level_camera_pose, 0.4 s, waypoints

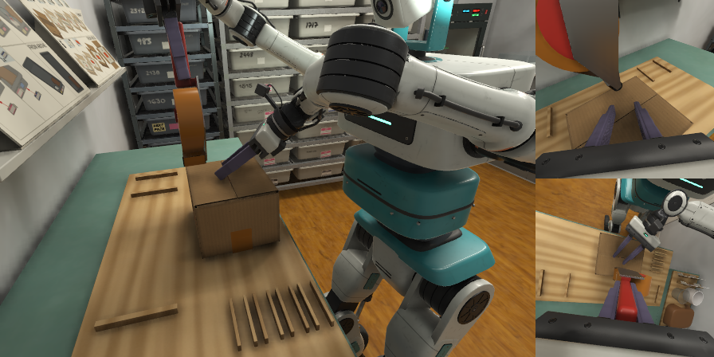R -187 96 698, 15 96 -24, 30 -27 -91, 22. L -115 316 685, -76 63 13, 17 0 98, 44. Base. Camera 488, -2 45 89, 100 3 0
R453524424515596476530473409022 L471579421424563513517500598044 B500500500

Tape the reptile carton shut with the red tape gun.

R465524403516597480530476408000 L472581421425564513517500598044
